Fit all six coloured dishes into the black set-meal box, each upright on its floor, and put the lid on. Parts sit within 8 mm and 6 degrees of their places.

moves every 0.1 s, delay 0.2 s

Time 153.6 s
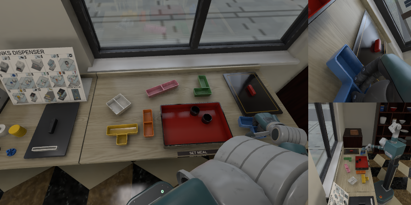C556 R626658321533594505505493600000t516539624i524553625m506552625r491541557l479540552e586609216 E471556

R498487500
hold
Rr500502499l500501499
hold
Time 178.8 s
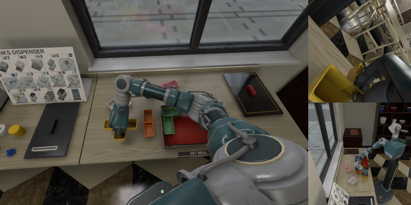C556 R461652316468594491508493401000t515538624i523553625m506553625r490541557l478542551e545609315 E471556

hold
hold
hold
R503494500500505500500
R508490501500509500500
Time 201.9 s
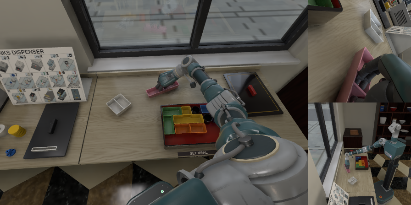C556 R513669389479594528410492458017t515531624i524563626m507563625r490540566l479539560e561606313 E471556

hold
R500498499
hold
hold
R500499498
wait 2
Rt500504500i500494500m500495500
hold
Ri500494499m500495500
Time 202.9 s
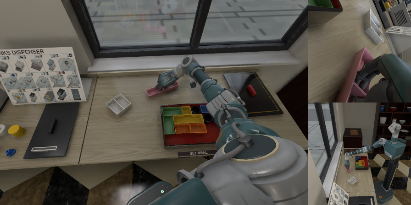C556 R513669389479594528410492458016t515531624i524562626m507562625r490540566l479539560e561605313 E471556

Rt500503500i500493499m500495500
Rt500503500i500494500m500495500
Rt500503500m500495500
Rt500504500i500501500m500495500
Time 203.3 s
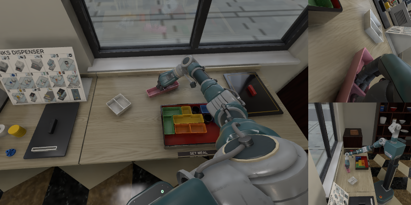C556 R513669389479594528410492458004t515536624i524554626m507555625r490540566l479539560e561605313 E471556

Rt500502499i499498499m499499499
Rt501509497i499494498m499496498r500500498l500501498
Rt502516494i498491497m499493496r500500497l500500497
Rt502517493i498491496m499492495l501500497
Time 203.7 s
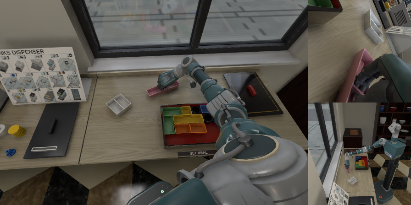C556 R513669389479594528410492458001t515537624i524552625m506553625r490540565l479539559e561605313 E471556

Rt502518494i497491497m499492496r500500497l501500497
R499494498r500500497
R499486498t502517494l500500498
R500477498i498490496m500492496r500500497l500500498
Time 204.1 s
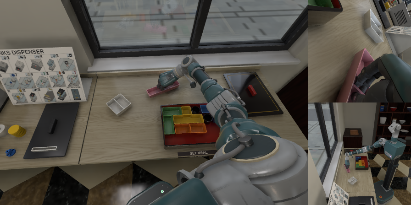C556 R513668389479594527410492458000t515538624i523552626m505552625r490540562l479539555e561605313 E471556

R500470498
R500468498r500501497l500501498
R500469499
R500476499
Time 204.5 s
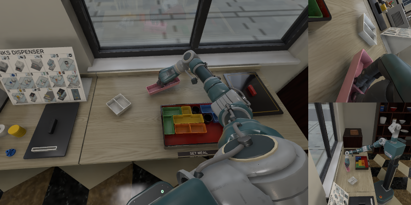C556 R513658389479594528410492458000t515538624i523552626m506552625r491540559l479540553e566604312 E471556

R499486499r499501499l500501499
Re501495503
hold
Rr500501499l500501499
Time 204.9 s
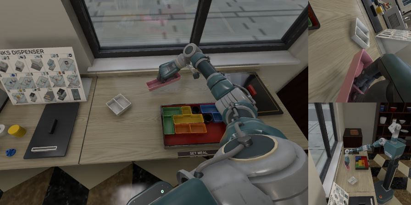C556 R513652389479594528410492458000t515538624i523551626m506552625r490541557l478541552e568602312 E471556

R501499496
R503494487500501500500
R507490475500503500500
R512490461500505500500
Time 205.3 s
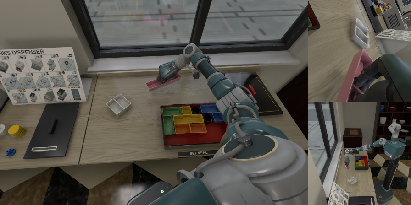C556 R514652388479594528410492458000t515538624i523551626m506552625r490542556l478542551e570602311 E471556

R515494452499506500500
R517497446499507500500
R517499444499507501500
R516499443499507501500
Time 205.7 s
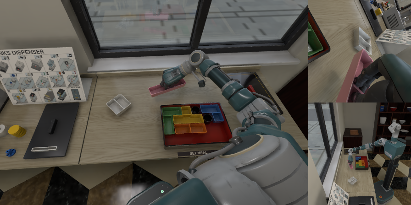C556 R519649371482594529406492466000t515538624i523551626m506552625r490542556l478542551e588601297 E471556

R516499443498507500500
R516499443498507500500
R517501443498507500500
R517501443499507501500
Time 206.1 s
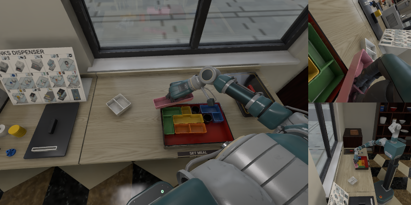C556 R526649349484594529403491475000t515538624i523551626m506552625r490542556l478542551e604592280 E471556

R517500443499507500500
R517499444499507500500
R516500447498507500500e500505430
R515502452499506500500e488515429
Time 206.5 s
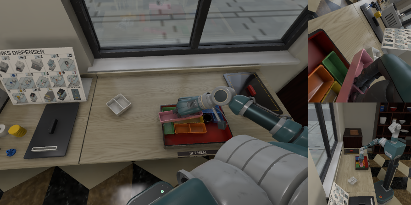C556 R533649327487594530402491485000t515538624i523551626m506552625r490542556l478542551e610589256 E471556

R512505459499505500500e479520433
R509509469499504500500e476519447
R505513479499503500500e478517463
R502510489e486511481
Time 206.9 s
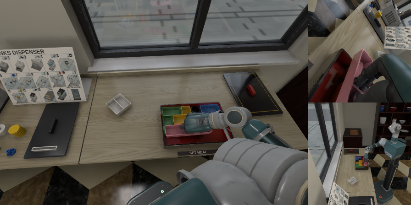C556 R538651311488595530401490493000t515538624i523551626m506552625r490542556l478542551e603596230 E471556

hold
hold
hold
R499500500t501517493i497489495m500493496r500501499
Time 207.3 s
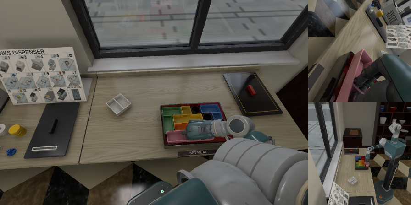C556 R539653308489595530401490494000t515538624i523551626m506552625r490542556l478542551e600598225 E471556

R498504500
R497512502501501499500
R497518503501502499500
R498520502
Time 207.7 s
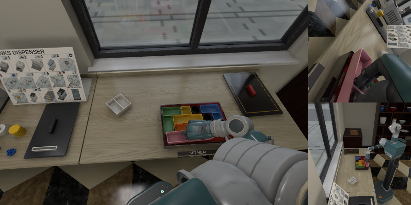C556 R539655308489595530401491495000t514538624i523551625m507553625r490543556l478542551e599599225 E471556

R499519500
R499517499
R499514499
R499512499
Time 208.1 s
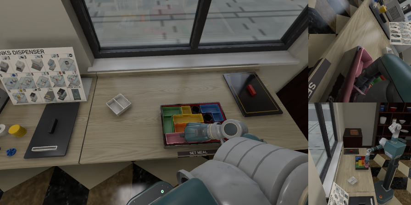C556 R539663309490595531400491496000t514538624i523551625m507552625r490543556l478542551e597602225 E471556

R499508500
hold
hold
hold
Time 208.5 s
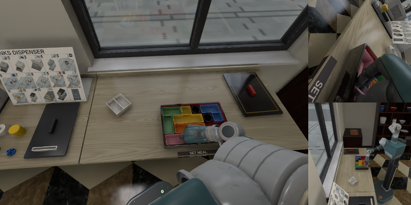C556 R539667309490595531400491496000t514538624i523551625m507552625r490543556l478542551e596603225 E471556

hold
R499500500
hold
R498501501
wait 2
Rt503517494i498490496m499494497
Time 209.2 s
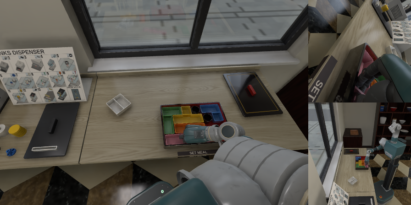C556 R539667309490595531401491496000t514538624i523551625m507552625r490543556l478542551e596604226 E471556

hold
Rt501509497i499495498m499497499
Rt499500500i500499500m500499500
Rt500499500i500501500m500501500
Rt500498500i500501500m501502500
Rt500498500i500503500
Rt500498500m500503500
Rt501494500i500510500m500508500r500499504l501498502
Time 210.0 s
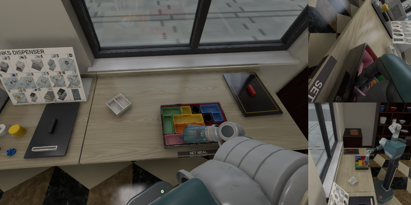C556 R539667309490595531400491496003t514536624i523553626m507554625r490543556l478542551e596604226 E471556

Rt501495500l500499503
Rt501497500r500498507l501498506
Ri501502500r500499504l500500504
R499494500r500500502l500500502
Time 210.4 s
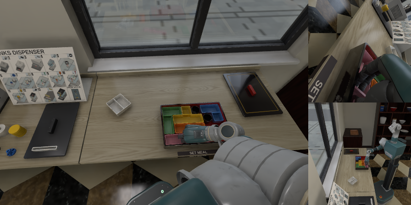C556 R539667309490595531400491496016t514530624i523562626m507562625r490542559l478541553e596604226 E471556

R499484500m499500500r500500502l500500502
R497473501500499500500
R492464504500498500500
R481464510500496500500r500500502l500500501
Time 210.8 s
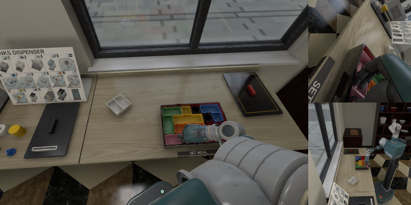C556 R539663309490595531400491496017t515530624i524563626m506563625r490541563l478540557e598602226 E471556

R467473519500493500500l500500501
R456485526500490500500
R451494530501488500500r500499501
R450498530501488499500l501499501e487520567
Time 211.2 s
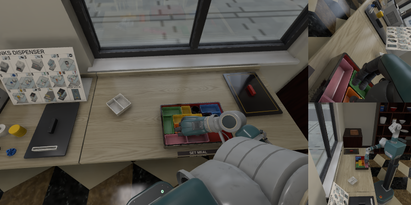C556 R530651315488595530401491489017t515530624i524563626m506563625r490541565l478540559e601603241 E471556

R450499529501488500500e480520565
R450500528501488500500e473519561
R450501528501488500500e467518557
R449500528501488500500e460517553
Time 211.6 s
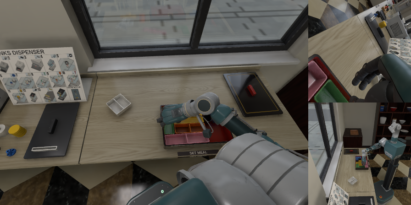C556 R510649326484594529404492472017t515530624i524563626m506563625r490540566l479539560e594611266 E471556

R449499528501488501500e456516549
R450499529501488501500e452513545
R450499529501488501500
R450499528501488500500
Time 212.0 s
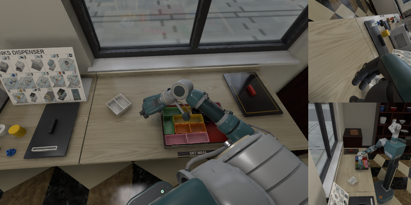C556 R490650338479594526410492457017t515530624i524563626m506563625r490540566l479539560e577618287 E471556

R451499528501489500500
R452499528501489500500
R453499527501489501500
R456502525501489501500
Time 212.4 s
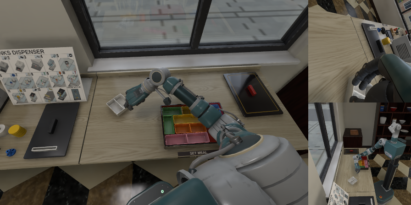C556 R470650349476594523418493443017t515530624i524563626m506563625r490540566l479539560e556618302 E471556

R461507522501491500500
R470513516501493500500
R481518510501496500500
R491517504501498500500
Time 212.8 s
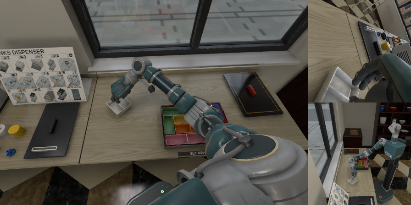C556 R453652359472594519427492432017t515530624i524563626m506563625r490540566l479539560e536613311 E471556

R497509501
hold
hold
hold
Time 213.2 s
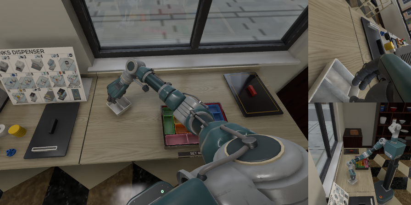C556 R450657361471594519430493429017t515530624i524563626m506563625r490540566l479539560e533613312 E471556

hold
hold
hold
R501499498
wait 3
R500508498
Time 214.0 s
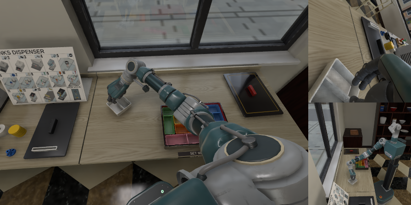C556 R450657361471594519429493429017t515530624i524563626m506563625r490540566l479539560e533613312 E471556

R501517498
R502522497
R501520498
R500517498
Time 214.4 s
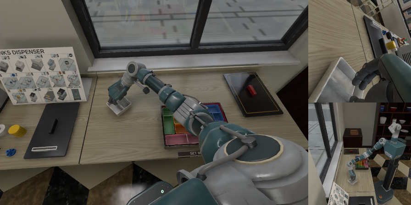C556 R451663361471594519429493429017t515530624i524563626m506563625r490540566l479539560e533614311 E471556

R499513499
R500507499
hold
hold
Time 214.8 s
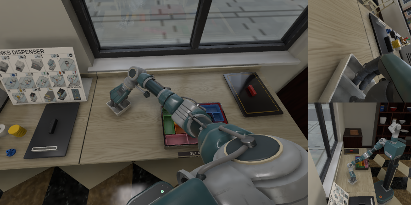C556 R451669361471594519429493429017t515530624i524563626m506563625r490540566l479539560e531615310 E471556

Rt500502500i500496500m500497500
Rt500504500i500494500m500495500
Rt500504500i500493499
Rt500504500i500493499m500495500
Rt500504500i500494500m500495500
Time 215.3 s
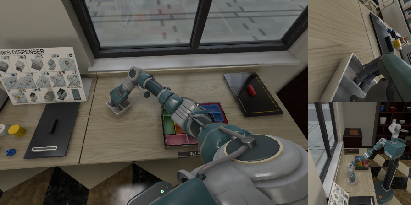C556 R451669361471594519429493429010t515533624i524557626m506559625r490540566l479539560e531615310 E471556

Rt500504500i500495500m500495500
Rt500504500m500495500
Rt500502499i499497499m500499499
Rt501509497i498495498m500497498r500501498l500500498
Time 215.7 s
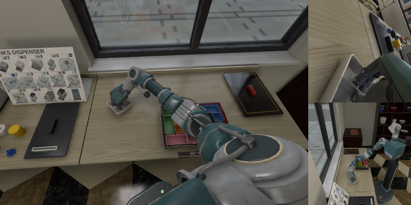C556 R451668361471594519429493429002t515536625i524552626m506553626r490540566l479539560e531615310 E471556

Rt502516494i497492497m500494496r500500497l500500497
Rt502518493i497491496m500492496l501500497
Rt502518493i498490496m499492496r500500497l501501497
R499498498r500500497
R499490498l500500498
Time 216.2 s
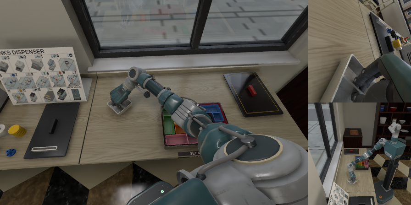C556 R451669361471594519429493429000t515538624i523552626m507553625r491540563l479539557e531615310 E471556

R500479499r500500497l500500498
R500468499
R500463499500500501500r500500497l500501498
R499462499
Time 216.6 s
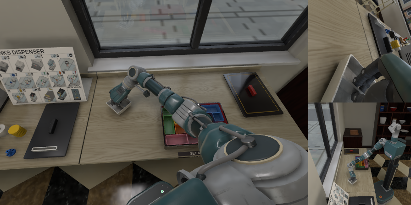C556 R451664361471594519429493429000t515538624i524551625m506553625r491540560l479540554e533614311 E471556

R500466499
R499479498r499501499l500501499
R500492498
hold
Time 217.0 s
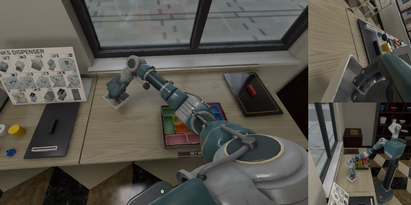C556 R451650361471594519429492429000t515538624i524551625m506553625r491540558l479540552e535612313 E471556

R500499499r500501499l500501499
hold
B499498500
Rr500502499 B496493500
B491486500
